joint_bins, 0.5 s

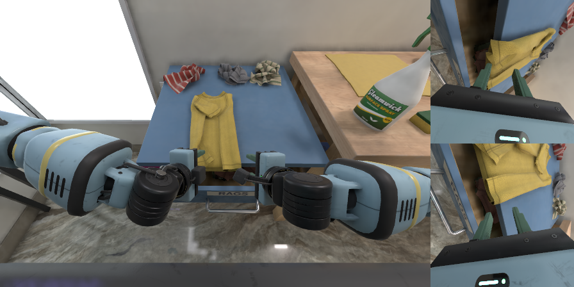R joints 93 42 -87 140 -161 86 1, 448 -100 159, 69 22 -69, 70 0 71, 44. L joints 119 29 -112 135 21 -77 24, 457 42 164, 70 -30 -64, 68 0 74, 46. Torso joints 354. Base. Head 0 52. Camera 207 0 569, 62 0 -79, 0 -100 0

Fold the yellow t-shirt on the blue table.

129 106 113 115 117 134 140 102 118 140 117 132 104 139 130 107 128 128 128 128 128 128
